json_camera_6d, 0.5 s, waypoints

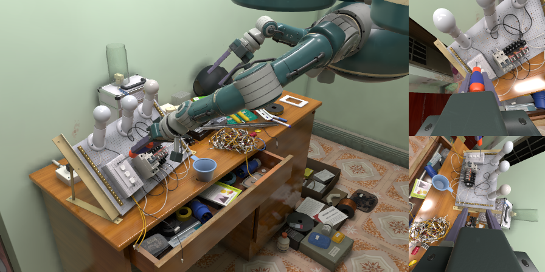R 40 -201 1273, -71 67 23, -69 -72 -2, 42. L -181 37 1067, -64 39 66, 72 3 69, 25. Camera 909, 0 -86 -51
{"right": {"position": [0.040, -0.201, 1.273], "rotation": [-0.152, 0.172, -0.973, -0.691, -0.722, -0.020], "gripper": 0.042}, "left": {"position": [-0.181, 0.037, 1.067], "rotation": [-0.246, -0.922, 0.298, 0.724, 0.030, 0.689], "gripper": 0.025}}

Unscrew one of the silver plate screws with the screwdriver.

{"right": {"position": [0.040, -0.201, 1.273], "rotation": [-0.152, 0.172, -0.973, -0.691, -0.722, -0.020], "gripper": 0.042}, "left": {"position": [-0.184, 0.041, 1.069], "rotation": [-0.247, -0.922, 0.297, 0.724, 0.028, 0.689], "gripper": 0.000}}
